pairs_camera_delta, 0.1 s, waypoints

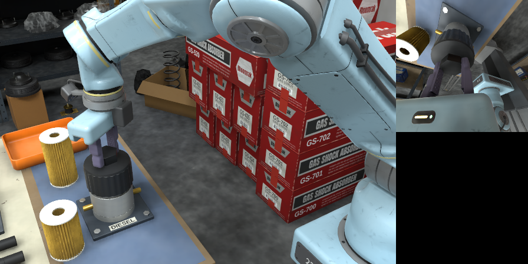R -154 28 703, 0 86 51, 38 -47 79, 35. Base. Camera 524, 0 -85 -52

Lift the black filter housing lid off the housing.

position x=-1 y=-1 z=+0 rotation rx=+0.0 ry=-2.6 rz=-1.6 grip=-35 | base forward=+0 left=+0 turn_left=+0.0
